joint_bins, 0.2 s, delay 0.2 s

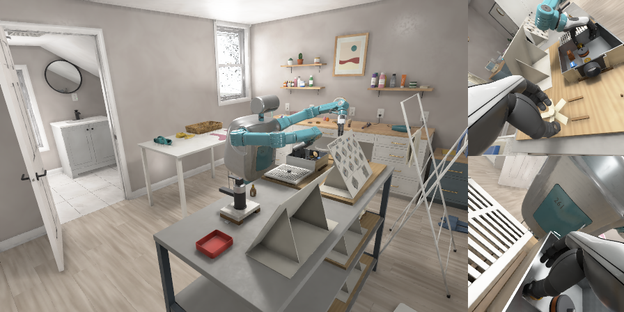R joints 109 0 -92 73 131 -101 -105, 409 27 67, 1 0 -100, -100 -3 -1, 48, tips 23 7 126, 21 69 126, 5 69 125. L joints 136 66 -107 76 129 -83 -51, 532 391 192, 0 0 -100, -46 89 0, 35, tips 15 -22 124, 21 -71 125, 4 -72 125. Torso joints 197. Base. Camera 1251 -1460 665, -66 68 -32, 73 69 -4

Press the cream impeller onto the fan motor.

127 123 128 110 125 120 118 60 127 132 127 128 128 128 128 128 128 128 128 128 129 128 128 129 93 128 128 128 128 128 128 128 128 128 128 128 128 128
